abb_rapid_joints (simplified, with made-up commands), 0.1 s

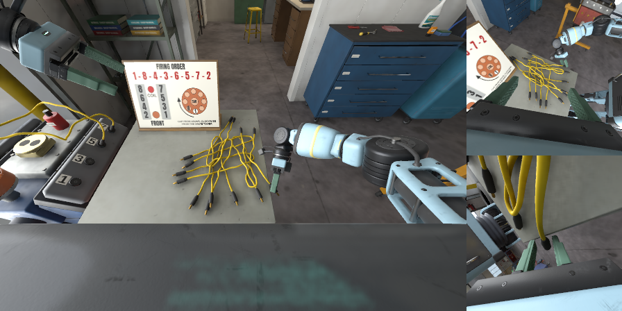R joints 84 23 -106 59 124 -93 -33, 397 -163 844, -72 20 -67, 59 -35 -73, 32. L joints 88 62 -45 95 118 -83 -38, 485 277 1242, 21 -74 -64, -96 -26 -1, 99. Torso joints 497. Base. Head 0 52. Camera 116 0 1415, 62 0 -79, 0 -100 0
T_ROB_R: MoveAbsJ [84.2,22.8,-106.3,59.4,124.3,-93.1,-33.3], v10, fine, tool0;
T_ROB_R: g_MoveTo 31.8;
T_ROB_L: MoveAbsJ [87.9,61.5,-45.5,95.1,118.3,-82.8,-37.7], v10, fine, tool0;
T_ROB_L: g_MoveTo 99.4;
Set_torso [497.0];
Set_base [0.0,0.0,0.0];
Set_head [0.0,51.9];

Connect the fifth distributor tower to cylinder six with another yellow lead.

T_ROB_R: MoveAbsJ [84.1,22.8,-106.3,59.7,124.2,-92.7,-33.0], v30, fine, tool0;
Set_base [0.0,0.2,0.0];
